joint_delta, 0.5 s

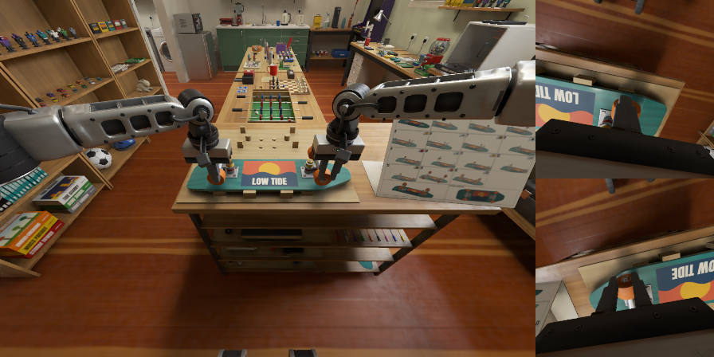R joints 105 34 -116 90 -77 72 -129, 490 -172 116, 0 0 -100, 1 100 0, 24. L joints 87 34 -93 88 -92 85 -127, 493 151 104, 1 0 -100, 2 100 0, 0. Torso joints 457. Base. Head 0 45. Camera 121 0 472, 71 0 -71, 0 -100 0

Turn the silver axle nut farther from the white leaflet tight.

R499499500498501500498500 L493511499500496494490500 B500500500 E499500
